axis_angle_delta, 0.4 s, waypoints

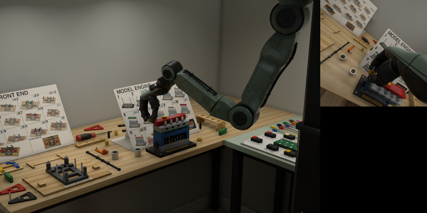R 628 190 995, 0 0 -100, 100 0 0, 17, tips 20 37 149, 30 73 150, 8 72 150, -14 51 67. Base. Camera -926 1419 1648, 74 -61 -29, -64 -77 0

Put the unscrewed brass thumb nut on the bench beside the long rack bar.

position: -1.4 7.7 -7.0; rotation: 0.95 0.29 -0.09 0.1; gripper: 0.1; thumb: 0.0 1.2 -0.3; index: -0.1 -0.5 -0.1; middle: -0.1 -0.8 -0.3; ring: 0.0 0.0 0.0
